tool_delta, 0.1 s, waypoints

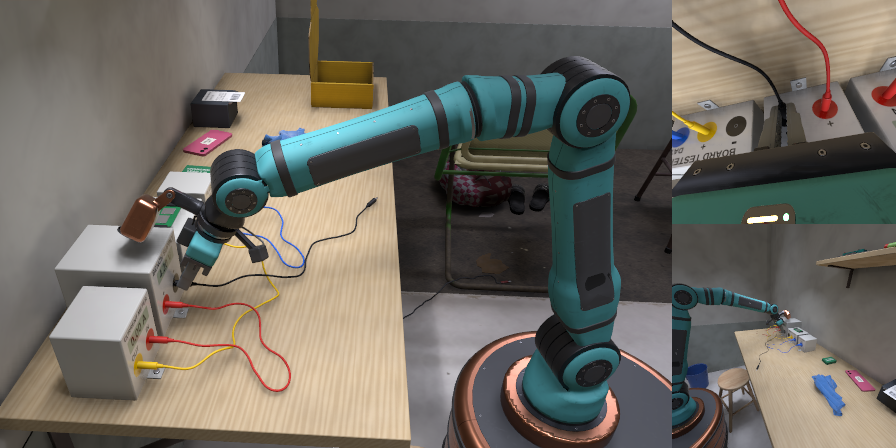R -253 620 759, -49 87 3, -5 0 -100, 9. Camera 675, 1 55 83, 100 -1 0

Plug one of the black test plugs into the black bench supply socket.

R500500500500500499516
